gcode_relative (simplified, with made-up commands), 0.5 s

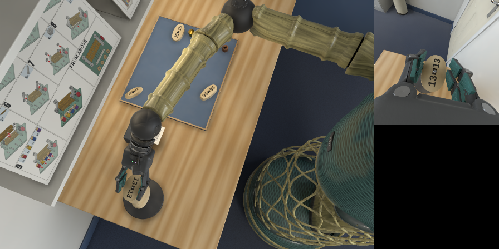R 739 306 310, 3 71 -71, 100 -4 1, 56. Base. Camera 527 401 1369, 10 -31 -95, -95 -30 0

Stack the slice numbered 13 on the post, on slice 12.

G91 G1 X0.4 Y0.0 Z-59.7 A0.0 B0.0 C0.0 S47.9
